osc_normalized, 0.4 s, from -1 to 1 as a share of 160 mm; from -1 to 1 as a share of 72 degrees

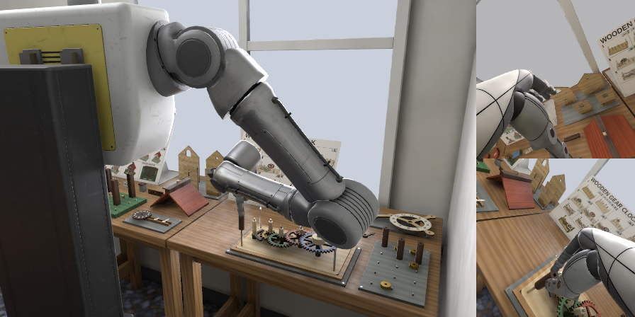R 405 -187 131, 3 1 -100, 97 26 4, 3, tips 16 36 134, 17 64 135, 7 48 68, -12 47 60. L 649 202 370, 0 0 -100, -100 0 0, 104, tips 9 10 133, 25 -112 135, 6 -113 135, -11 -113 131. Base. Camera -565 -525 607, 90 32 -29, 33 -94 -2

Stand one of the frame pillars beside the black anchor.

[-0.003, 0.001, -0.146, 0.000, 0.000, 0.000, 1.00, 0.000, -0.002, -0.004, 0.000, 0.000, 0.000, 0.000, 0.000, 0.000, 0.000, 0.000, 0.000, 0.000, 0.000, 0.000, 0.000, 0.000, 0.000, -1.00, 0.000, 0.000, 0.000, 0.000, 0.000, 0.000, 0.000, 0.000, 0.000, 0.000, 0.000, 0.000, 0.000, 0.000, 0.000]
